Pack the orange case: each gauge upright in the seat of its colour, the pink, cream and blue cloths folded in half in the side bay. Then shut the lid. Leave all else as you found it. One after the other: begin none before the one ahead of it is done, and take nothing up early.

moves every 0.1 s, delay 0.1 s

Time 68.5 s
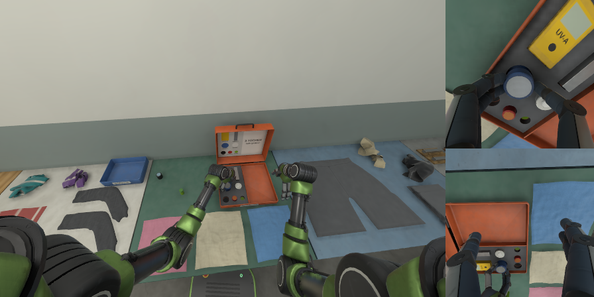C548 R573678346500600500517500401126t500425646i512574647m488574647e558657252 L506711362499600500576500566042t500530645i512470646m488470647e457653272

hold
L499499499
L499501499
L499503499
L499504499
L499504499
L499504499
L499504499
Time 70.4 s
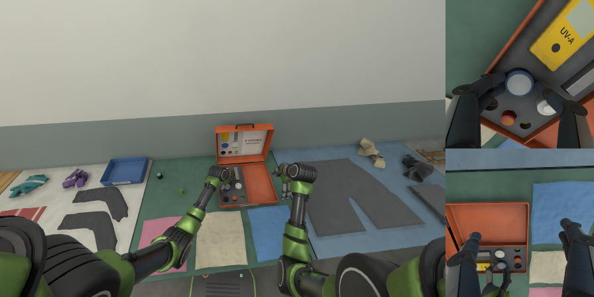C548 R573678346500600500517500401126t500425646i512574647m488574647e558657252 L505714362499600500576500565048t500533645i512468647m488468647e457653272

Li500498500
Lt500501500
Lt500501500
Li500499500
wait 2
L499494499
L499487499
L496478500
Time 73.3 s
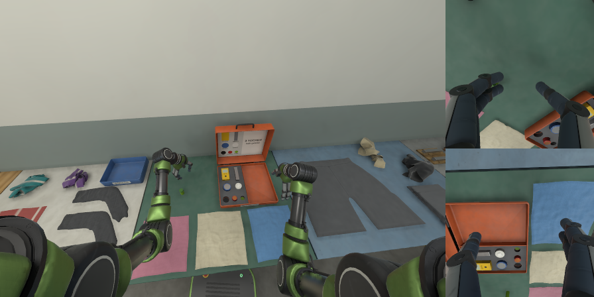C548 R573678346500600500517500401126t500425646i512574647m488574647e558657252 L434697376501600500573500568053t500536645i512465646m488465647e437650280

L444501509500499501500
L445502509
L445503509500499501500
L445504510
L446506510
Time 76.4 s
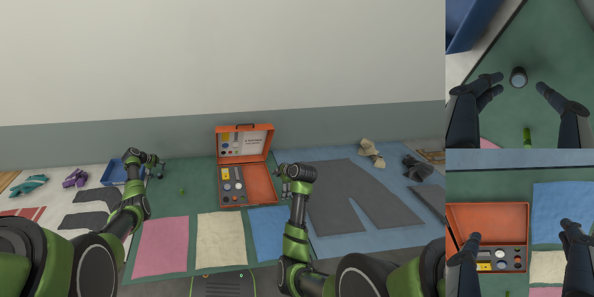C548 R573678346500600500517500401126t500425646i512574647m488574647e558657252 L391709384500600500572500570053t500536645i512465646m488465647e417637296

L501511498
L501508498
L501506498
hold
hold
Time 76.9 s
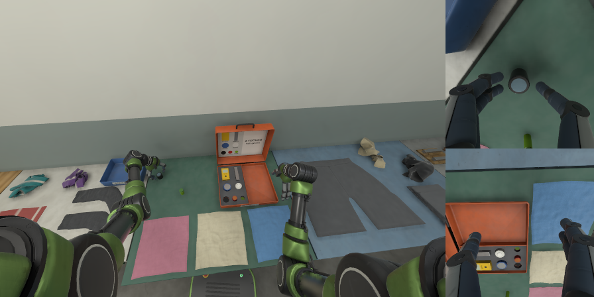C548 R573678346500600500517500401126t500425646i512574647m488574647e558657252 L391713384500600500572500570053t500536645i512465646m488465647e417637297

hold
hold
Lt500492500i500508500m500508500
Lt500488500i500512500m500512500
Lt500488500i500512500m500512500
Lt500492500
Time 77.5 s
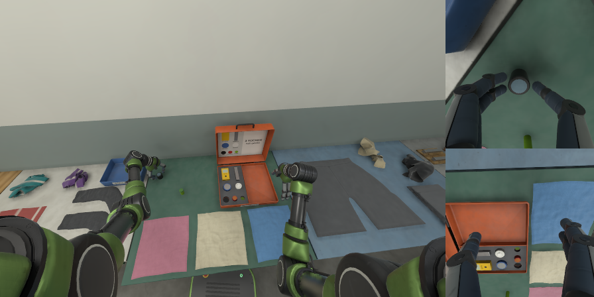C548 R573678346500600500517500401126t500425646i512574647m488574647e558657252 L391713384500600500572500570037t500527645i512473647m488473647e417636297

Lt500496499i500503499m500503499
Lt500493497i500505498m500506498
Lt500489496i500508497m500509497
Li500508498
Lt500490497i500508498m500509498
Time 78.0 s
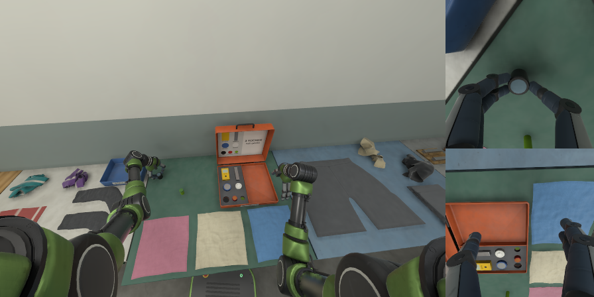C548 R573678346500600500517500401126t500425646i512574647m488574647e558657252 L391713384500600500572500570028t500523645i512477646m488477646e417636297

hold
hold
L501493498
L502487498
L505477497501501500500
L510471495501503500500
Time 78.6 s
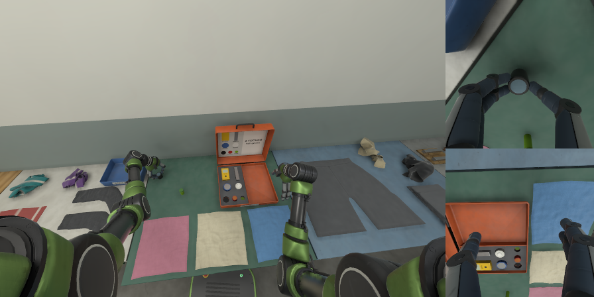C548 R573678346500600500517500401126t500425646i512574647m488574647e558657252 L391711383500600500572500570028t500523645i512477646m488477646e418638295

L521467492500506500500
L532467487500509500500
L543474484500511500500
L549483481500511500500
L553491479499510500500
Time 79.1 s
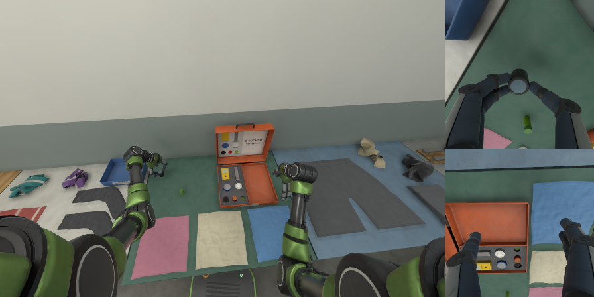C548 R573678346500600500517500401126t500425646i512574647m488574647e558657252 L402700380500600501578500562028t500523645i512477646m488477646e425644289

L554494479499509500500
L554496479500508500500
L555497479500507499500
L555498479500506499500
L555498479500506499500
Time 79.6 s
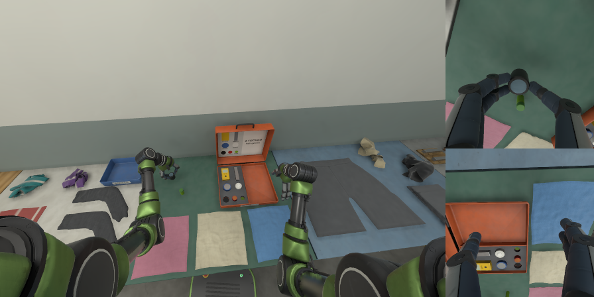C548 R573678346500600500517500401126t500425646i512574647m488574647e558657252 L423698372500600500585500553028t500523645i512477646m488477646e434650279

L554498479500506500500
L554498479500507500500
L554499479500507500500
L555499479500507499500
L555500479499508499500
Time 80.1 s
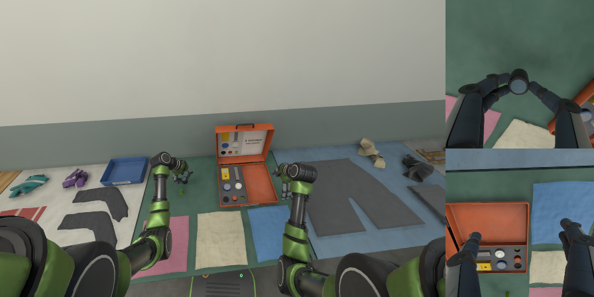C548 R573678346500600500517500401126t500425646i512574647m488574647e558657252 L444698365500600501589500545028t500523645i512477646m488477646e441654271

L554500479499508499500
L554500479500508500500
L554501479500508500500
L554501479500509500500
L554501479500509499500
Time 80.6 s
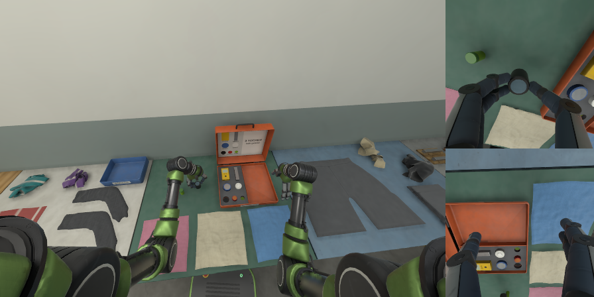C548 R573678346500600500517500401126t500425646i512574647m488574647e558657252 L463698358500600500593500536028t500523645i512478646m488477646e445655266

L554502479500509499500
L554503478500508499500
L554504479500508499500
L553504479500509499500
L549506481500508499500
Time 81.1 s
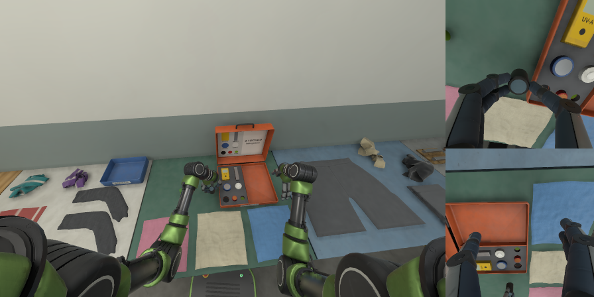C548 R573678346500600500517500401126t500425646i512574647m488574647e558657252 L487699349500600500597500524028t500523645i512478646m488477646e449656262

L544508483500508500500
L534512486500506500500
L526515489500505500500
L517515492m500510497
L512513494500502499500
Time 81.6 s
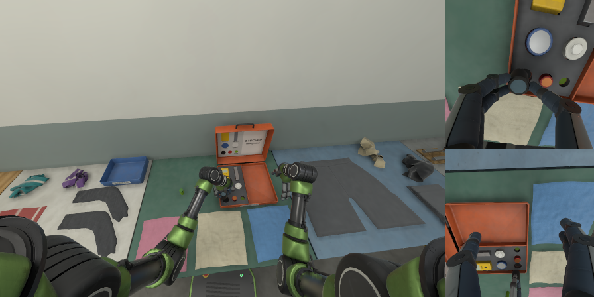C548 R573678346500600500517500401126t500425646i512574647m488574647e558657252 L502704344499600500599501515028t500523645i512478646m488477646e452656262

L506509496
L503505498
hold
hold
hold
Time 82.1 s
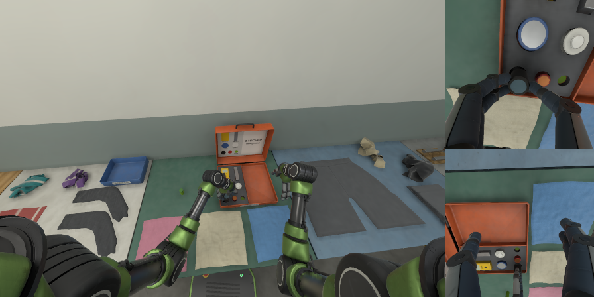C548 R573678346500600500517500401126t500425646i512574647m488574647e558657252 L504707343500600500599500514028t500523645i512478646m488477646e452656261

hold
hold
L499499499
L498499499
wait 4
L499500499
L499502499
L499504499
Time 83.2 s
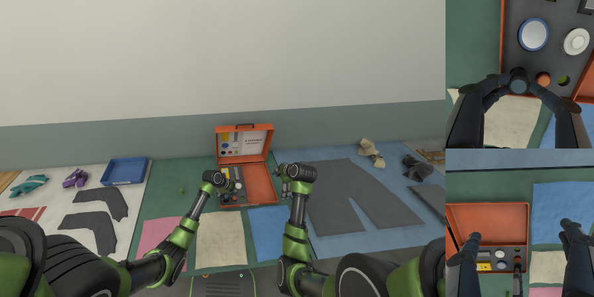C548 R573678346500600500517500401126t500425646i512574647m488574647e558657252 L504707343500600500599500513028t500523645i512478646m488477646e452656261

L499505499
L499506499
L499506499
L499506499
L500505499
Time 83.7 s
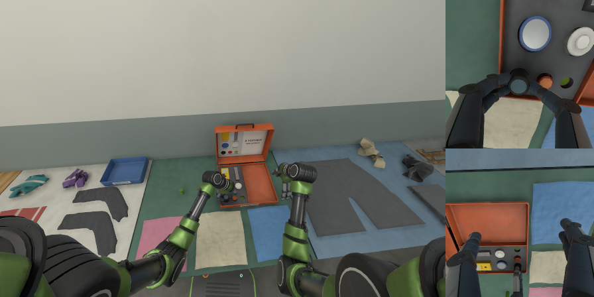C548 R573678346500600500517500401126t500425646i512574647m488574647e558657252 L504709343500600500599500513028t500523645i512478646m488477646e452656261

L500505499
L500505499
L499505499
L499504499
L499503499
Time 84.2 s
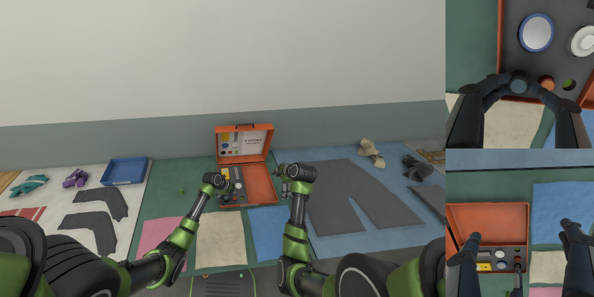C548 R573678346500600500517500401126t500425646i512574647m488574647e558657252 L504712343500600500599500513028t500523645i512478646m488478646e452656261

hold
L499499499
hold
hold
hold
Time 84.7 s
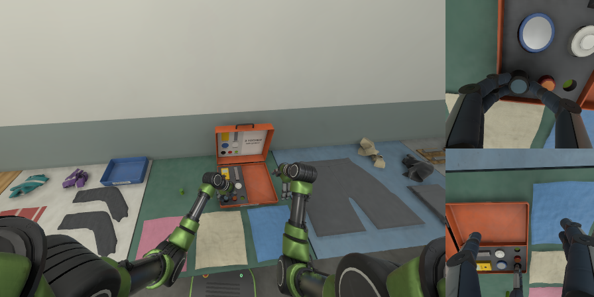C548 R573678346500600500517500401126t500425646i512574647m488574647e558657252 L504712343500600500599500513028t500523645i512478646m488478646e452656261

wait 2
Lt500492498i500506499m500508498
Lt500497499i500502499m500503499
Lt500501500i500499500m500499500
L500500499t500502500i500498500m500498500
Lt500503500i500497500m500497500
Lt500504500i500496500m500496500
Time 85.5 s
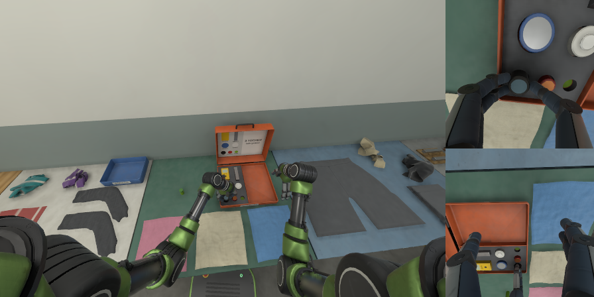C548 R573678346500600500517500401126t500425646i512574647m488574647e558657252 L504712343500600500599500514032t500525645i512476646m488476646e452656261

Lt500503500
Li500497500m500497500
Lt500502500
hold
Li500499500m500499500
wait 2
L499494499
